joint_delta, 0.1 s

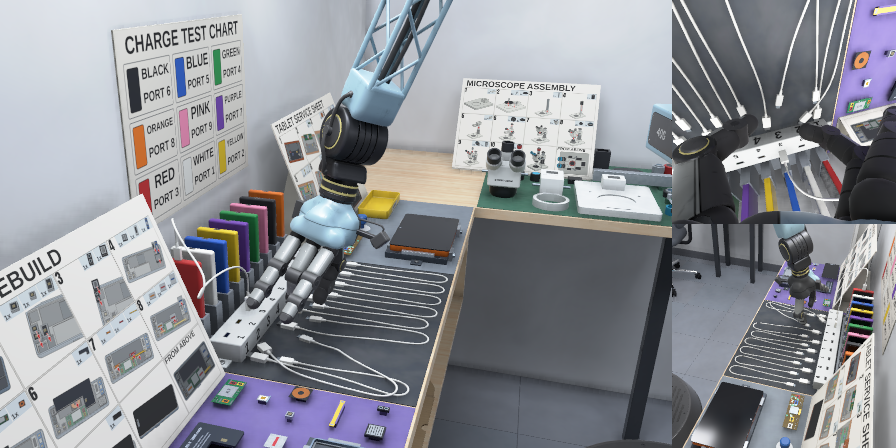R joints -15 52 -11 106 -111 -16 56, 756 109 75, 25 15 -96, 36 90 24, 53, tips 0 -47 174, 30 125 157, 0 29 160, -30 122 160. Torso joints 597. Base. Camera 640 1054 574, 7 -93 -36, -100 -8 1

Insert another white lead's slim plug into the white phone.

R500500500500500500500486t500511485i500500500m500495500r500503498 B500500500
